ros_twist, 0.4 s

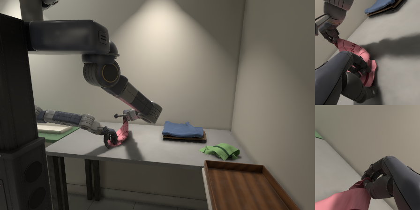R 692 -84 867, 51 28 -82, 72 39 58, 0, tips 16 50 120, 23 59 126, 4 56 124, -12 52 122, -27 55 109. L 420 -88 800, 19 -8 -98, -91 35 -21, 36, tips 15 -21 124, 21 -72 125, 4 -72 125, -13 -73 122, -28 -75 110. Base. Camera -523 -504 1259, 97 14 -21, 15 -99 2

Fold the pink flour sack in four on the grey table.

right_twist: {linear: {x: 0.000, y: 0.000, z: 0.000}, angular: {x: 0.00, y: 0.00, z: 0.00}}
right_gripper: {position: 0.000}
right_thumb: {thumb_x: 0.000, thumb_y: 0.000, thumb_z: 0.000}
right_index: {index_x: 0.000, index_y: 0.000, index_z: 0.000}
right_middle: {middle_x: 0.000, middle_y: 0.000, middle_z: 0.000}
right_ring: {ring_x: 0.000, ring_y: 0.000, ring_z: 0.000}
right_little: {little_x: 0.000, little_y: 0.000, little_z: 0.000}
left_twist: {linear: {x: 0.000, y: 0.000, z: 0.000}, angular: {x: 0.00, y: 0.00, z: 0.00}}
left_gripper: {position: 0.031}
left_thumb: {thumb_x: 0.001, thumb_y: 0.005, thumb_z: 0.000}
left_index: {index_x: 0.000, index_y: -0.002, index_z: -0.001}
left_middle: {middle_x: 0.000, middle_y: 0.004, middle_z: 0.000}
left_ring: {ring_x: 0.000, ring_y: 0.000, ring_z: 0.000}
left_little: {little_x: 0.000, little_y: 0.000, little_z: 0.000}
cmd_vel: {linear: {x: 0.000, y: 0.000}, angular: {z: 0.000}}
